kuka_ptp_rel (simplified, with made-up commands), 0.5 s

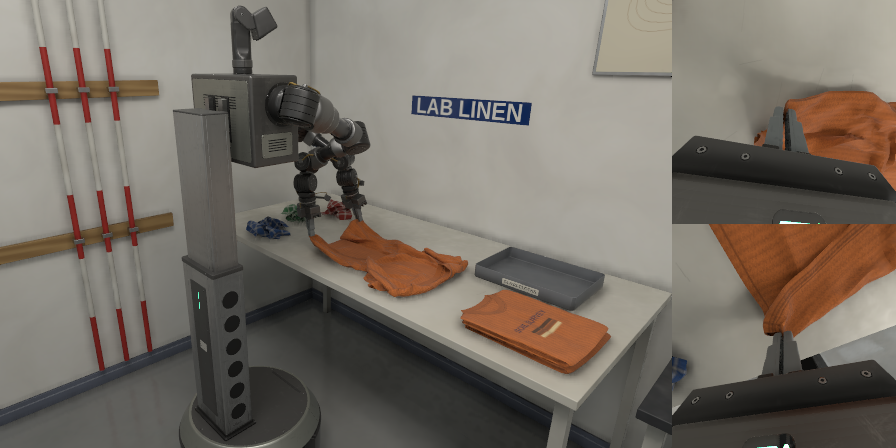R joints 71 -11 -123 93 -68 -22 28, 334 2 95, 6 -9 -99, -18 -98 8, 2. L joints 73 -9 -124 52 -45 -13 -26, 612 -3 97, 34 -4 -94, -5 -100 3, 5. Torso joints 939. Base. Camera -824 -1336 736, 66 68 -32, 72 -69 1

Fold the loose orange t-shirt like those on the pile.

R: PTP_REL {A1 0.08, A2 0.02, A3 0.06, A4 0.11, A5 -0.08, A6 0.00, A7 0.08}
R: GRIP(0.6)
L: PTP_REL {A1 0.08, A2 0.05, A3 0.03, A4 0.16, A5 -0.04, A6 -0.07, A7 0.06}
L: GRIP(7.1)
